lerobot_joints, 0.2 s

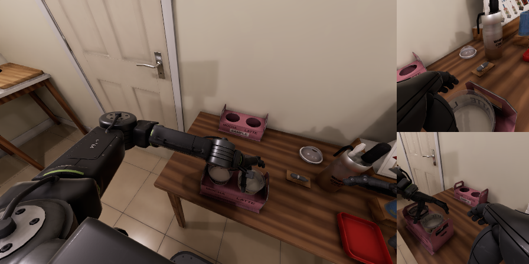R joints 54 100 -61 125 135 -45 -5, 370 -265 243, -26 59 -76, 92 40 0, 81, tips 13 -23 96, 18 101 97, 3 102 98, -11 102 95, -24 98 78. L joints 70 34 -91 119 40 -53 84, 432 -50 116, -16 -40 -90, -93 37 0, 81, tips 13 23 96, 18 -101 97, 3 -102 98, -11 -102 95, -23 -97 79. Torso joints 686. Base. Head 22 45. Camera 128 29 598, 65 27 -71, 38 -93 0
{"right_j1.pos": 54.3, "right_j2.pos": 99.8, "right_j3.pos": -61.1, "right_j4.pos": 124.7, "right_j5.pos": 134.6, "right_j6.pos": -44.7, "right_j7.pos": -4.6, "right_grip.pos": 100, "right_thumb_x.pos": 12.8, "right_thumb_y.pos": -22.8, "right_thumb_z.pos": 96.2, "right_index_x.pos": 17.6, "right_index_y.pos": 101.0, "right_index_z.pos": 96.5, "right_middle_x.pos": 3.2, "right_middle_y.pos": 101.8, "right_middle_z.pos": 98.2, "right_ring_x.pos": -11.0, "right_ring_y.pos": 101.8, "right_ring_z.pos": 94.5, "right_little_x.pos": -23.6, "right_little_y.pos": 98.0, "right_little_z.pos": 77.8, "left_j1.pos": 70.0, "left_j2.pos": 33.6, "left_j3.pos": -91.0, "left_j4.pos": 119.2, "left_j5.pos": 39.7, "left_j6.pos": -53.3, "left_j7.pos": 83.8, "left_grip.pos": 100, "left_thumb_x.pos": 12.8, "left_thumb_y.pos": 22.9, "left_thumb_z.pos": 96.2, "left_index_x.pos": 17.9, "left_index_y.pos": -101.0, "left_index_z.pos": 96.7, "left_middle_x.pos": 3.4, "left_middle_y.pos": -101.5, "left_middle_z.pos": 97.8, "left_ring_x.pos": -10.8, "left_ring_y.pos": -101.9, "left_ring_z.pos": 95.3, "left_little_x.pos": -23.5, "left_little_y.pos": -96.9, "left_little_z.pos": 78.9, "t1.pos": 685.9, "forward.pos": 0.0, "left.pos": 0.0, "turn_left.pos": 0.0, "pan.pos": 22.2, "tilt.pos": 45.4}

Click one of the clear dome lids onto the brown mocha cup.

{"right_j1.pos": 54.3, "right_j2.pos": 99.8, "right_j3.pos": -61.0, "right_j4.pos": 124.8, "right_j5.pos": 134.5, "right_j6.pos": -44.7, "right_j7.pos": -4.5, "right_grip.pos": 100, "right_thumb_x.pos": 12.1, "right_thumb_y.pos": -23.5, "right_thumb_z.pos": 95.9, "right_index_x.pos": 17.6, "right_index_y.pos": 101.7, "right_index_z.pos": 96.0, "right_middle_x.pos": 3.2, "right_middle_y.pos": 101.1, "right_middle_z.pos": 98.7, "right_ring_x.pos": -11.0, "right_ring_y.pos": 101.9, "right_ring_z.pos": 94.5, "right_little_x.pos": -23.3, "right_little_y.pos": 98.3, "right_little_z.pos": 77.9, "left_j1.pos": 73.9, "left_j2.pos": 37.4, "left_j3.pos": -88.7, "left_j4.pos": 123.2, "left_j5.pos": 45.9, "left_j6.pos": -55.0, "left_j7.pos": 81.9, "left_grip.pos": 100, "left_thumb_x.pos": 12.3, "left_thumb_y.pos": 23.6, "left_thumb_z.pos": 95.5, "left_index_x.pos": 17.9, "left_index_y.pos": -101.5, "left_index_z.pos": 97.1, "left_middle_x.pos": 3.5, "left_middle_y.pos": -101.2, "left_middle_z.pos": 98.1, "left_ring_x.pos": -10.8, "left_ring_y.pos": -101.9, "left_ring_z.pos": 95.2, "left_little_x.pos": -23.6, "left_little_y.pos": -98.4, "left_little_z.pos": 77.3, "t1.pos": 685.9, "forward.pos": 0.0, "left.pos": 0.0, "turn_left.pos": 0.0, "pan.pos": 22.2, "tilt.pos": 45.4}
